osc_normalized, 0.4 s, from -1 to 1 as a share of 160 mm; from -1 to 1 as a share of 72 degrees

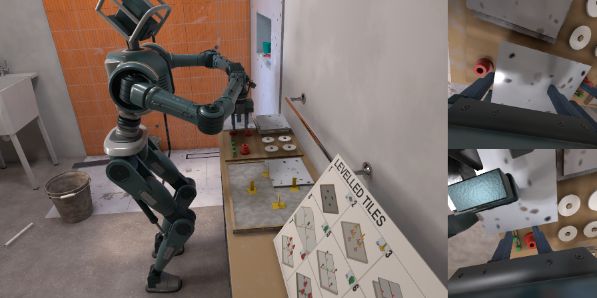R 434 -113 92, -1 -4 -100, 100 0 -1, 41. L 435 23 94, 1 -10 -100, 4 -99 10, 110. Base. Camera 316 -1337 635, 3 89 -46, 100 -6 -5

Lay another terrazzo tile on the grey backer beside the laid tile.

[-0.006, -0.003, 0.000, 0.000, 0.000, 0.000, 0.26, -0.011, -0.004, 0.002, 0.000, 0.000, 0.000, -1.00, 0.000, 0.000, 0.000]
